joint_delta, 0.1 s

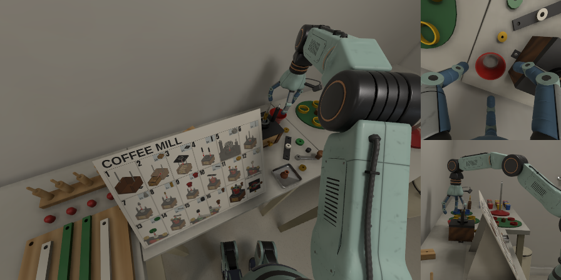R joints 10 37 53 2 80 -120, 600 -108 108, -1 1 -100, -33 94 1, 89, tips 0 -53 147, 46 26 147, -45 26 146. Torso joints 195. Camera 52 210 557, 61 0 -79, -1 -100 0

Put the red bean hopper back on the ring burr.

R501508537500453497501t500500500i500500500m500500500
